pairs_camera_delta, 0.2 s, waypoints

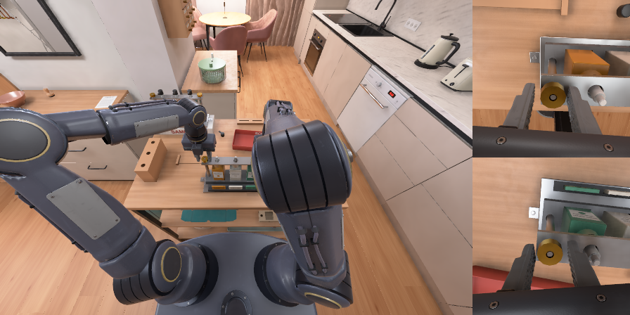R 121 3 638, 0 60 80, -98 15 -12, 36. L -130 4 637, 1 60 80, 100 4 -3, 36. Base. Head 0 53. Camera 683, 0 -61 -80

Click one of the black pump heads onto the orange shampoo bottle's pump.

R: position x=+0 y=+0 z=+0 rotation rx=+0.0 ry=-0.1 rz=+0.0 | L: position x=+0 y=+0 z=+0 rotation rx=-0.1 ry=+0.0 rz=+0.0 | base forward=+0 left=+0 turn_left=+0.0 | head pan=+0.1 tilt=+0.0
